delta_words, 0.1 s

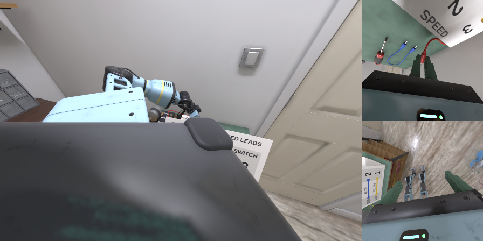R 371 248 -159, 0 100 0, 31 0 -95, 110. L 118 516 587, 50 84 22, -19 -15 97, 11. Base. Head 72 42. Camera 609, 0 67 74, 100 0 0

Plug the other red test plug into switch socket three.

R right 0 L left 21 up 6 near 5 tipaway 6 cw 5 tipleft 12 close 11 B500500500
